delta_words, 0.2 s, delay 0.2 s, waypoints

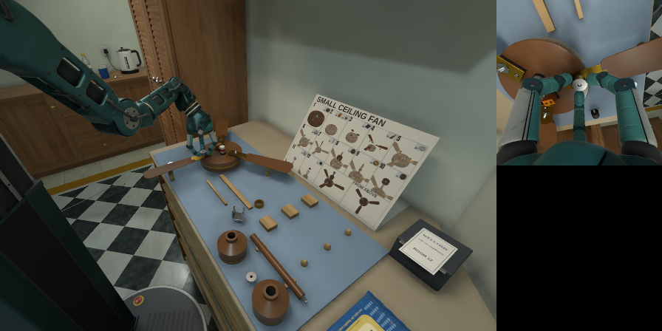R -185 477 772, 0 100 0, -96 0 28, 27, tips 0 -22 151, 19 11 151, -19 11 151. Base. Camera 566, -1 58 81, 100 2 0

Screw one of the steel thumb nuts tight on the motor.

R near 1 ccw 20 open 4t500499500i502501501m499501501 B500500500
